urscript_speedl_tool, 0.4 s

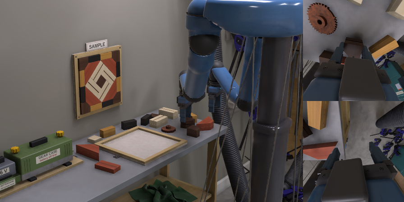R 346 779 2370, 0 100 1, 47 -1 88, 94. L 180 805 2265, 0 100 -1, 47 1 88, 56. Base. Camera 852, 0 30 95, 100 0 0

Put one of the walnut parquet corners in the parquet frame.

speedl(in_tool([0.000, 0.000, 0.000, 0.00, 0.00, 0.00]), a=5) # right
rq_move(0) # right
speedl(in_tool([-0.011, -0.047, -0.075, 0.00, 0.00, 0.42]), a=5) # left
rq_move(128) # left
set_base([0.000, 0.000, 0.000])
